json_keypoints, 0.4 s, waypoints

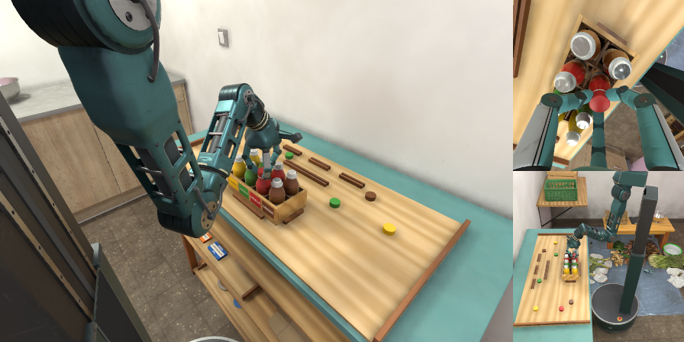R 353 233 138, 1 1 -100, -96 -29 -2, 23, tips 0 -18 150, 18 10 150, -18 11 150. Base. Camera 102 -350 577, 30 77 -57, 92 -39 -4
{"arm": {"points": [351.5, 230.9, 257.6, 373.5, 238.8, 138.0, 332.4, 226.3, 137.3], "thumb": [0.0, -17.6, 150.2], "index": [17.8, 10.3, 149.9], "middle": [-18.3, 10.6, 149.9]}, "base": [0.0, 0.0, 0.000]}

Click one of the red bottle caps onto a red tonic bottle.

{"arm": {"points": [353.3, 232.4, 246.0, 382.2, 241.6, 125.9, 323.6, 223.8, 126.0], "thumb": [0.0, 22.0, 118.8], "index": [-28.7, -16.4, 100.3], "middle": [27.7, -16.4, 101.9]}}
